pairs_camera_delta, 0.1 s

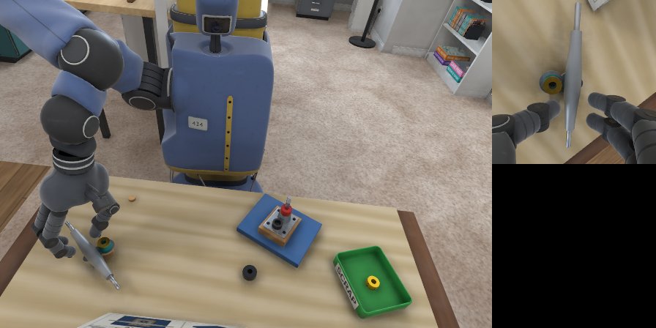R -328 144 608, -24 80 55, -63 30 -72, 35, tips 0 -29 176, 15 28 178, -15 28 178. Camera 625, 8 -72 -69

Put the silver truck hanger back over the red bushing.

position x=-1 y=+10 z=+10 rotation rx=+0.0 ry=+0.1 rz=-0.1 grip=-7 thumb thumb_x=+0 thumb_y=+3 thumb_z=+0 index index_x=+0 index_y=-2 index_z=-1 middle middle_x=+0 middle_y=-3 middle_z=+0
